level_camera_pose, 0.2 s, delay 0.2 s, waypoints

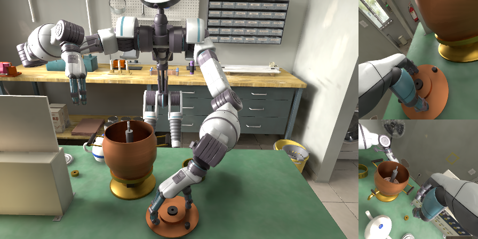R -364 335 869, 0 100 0, 27 0 -96, 28, tips 21 34 153, 30 82 155, 6 83 154. L -8 631 604, 0 100 0, 89 0 46, 101, tips 21 2 153, 30 -118 155, 6 -121 154. Base. Camera 1482, 1 43 90, 100 -2 0
R409584467500600500527500404028t500500500i500500500m500500500 L498658401500600500589500546101t500500500i500500500m500500500 B500500500

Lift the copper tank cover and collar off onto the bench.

R409584467500600500528500404029t500499500i500501500m500499499 L498658401500600501589500546100m500502501
